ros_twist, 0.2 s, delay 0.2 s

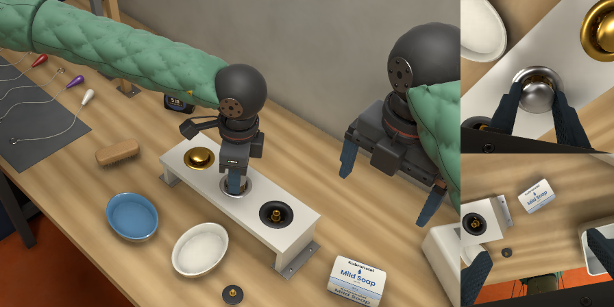R 723 -151 285, 0 0 -100, 0 -100 0, 110. L 720 115 99, 0 0 -100, 82 57 0, 36. Camera 268 -284 802, 51 47 -72, 69 -73 1

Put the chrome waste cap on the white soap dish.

right_twist: {linear: {x: 0.000, y: 0.000, z: 0.000}, angular: {x: 0.00, y: 0.00, z: 0.00}}
right_gripper: {position: 0.110}
left_twist: {linear: {x: 0.001, y: 0.001, z: 0.002}, angular: {x: 0.00, y: -0.02, z: 2.07}}
left_gripper: {position: 0.030}
